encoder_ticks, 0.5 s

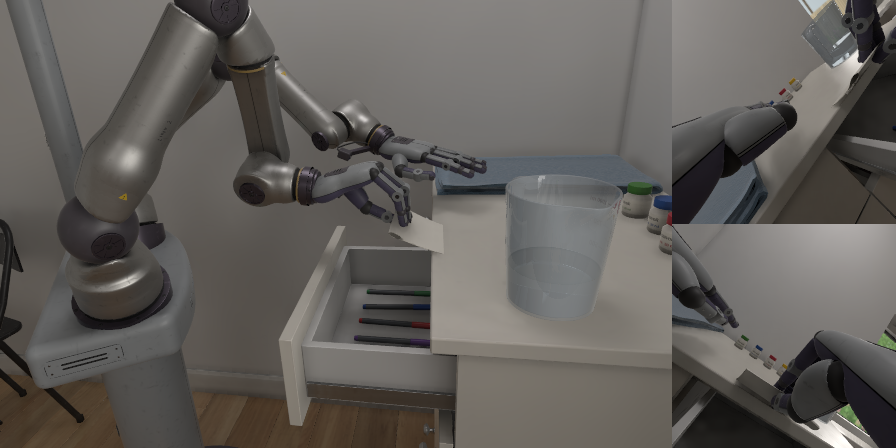R joints -13 30 141 47 -88 -23, 483 -323 175, 60 -39 -70, 58 -39 71, 0, tips 16 42 137, 23 56 139, 6 57 138, -12 55 134. L joints -31 56 89 -47 -15 13, 626 -193 144, 30 -30 -90, -44 80 -41, 50, tips 59 -98 78, 33 -159 105, 5 -170 111, -22 -160 106. Camera 132 -960 450, 32 87 -36, 93 -37 -7
1897,2390,3653,2585,1051,1785,0,16,42,137,23,56,139,6,57,138,-12,55,134,1698,2689,3055,1510,1883,2199,50,59,-98,78,33,-159,105,5,-170,111,-22,-160,106

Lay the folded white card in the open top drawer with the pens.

1827,2342,3673,2751,1055,1764,0,18,56,133,22,46,135,5,53,136,-12,53,134,1690,2688,3048,1571,1893,2152,50,59,-98,78,34,-159,105,5,-170,110,-22,-159,107
